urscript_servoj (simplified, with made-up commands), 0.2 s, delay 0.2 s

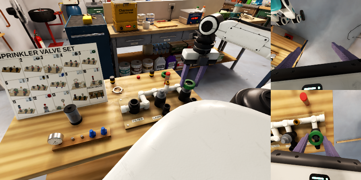R joints 91 117 -83 110 92 -98 -137, 220 -582 118, 0 0 -100, -77 -64 0, 57. L joints 2 123 19 95 126 -105 15, 346 440 338, 0 0 -100, 0 100 0, 128. Torso joints 371. Base. Head -50 42. Camera 124 -64 487, 48 -57 -67, -77 -64 0
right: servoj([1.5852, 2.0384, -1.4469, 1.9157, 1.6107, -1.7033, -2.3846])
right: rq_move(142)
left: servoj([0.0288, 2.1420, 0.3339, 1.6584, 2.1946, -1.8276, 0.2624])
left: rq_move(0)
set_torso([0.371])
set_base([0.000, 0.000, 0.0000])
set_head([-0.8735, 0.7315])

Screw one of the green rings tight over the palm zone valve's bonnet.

right: servoj([1.5610, 2.0475, -1.5294, 1.9261, 1.5863, -1.5999, -2.3858])
right: rq_move(161)
set_base([0.000, 0.000, -0.0002])
set_head([-0.8716, 0.7316])
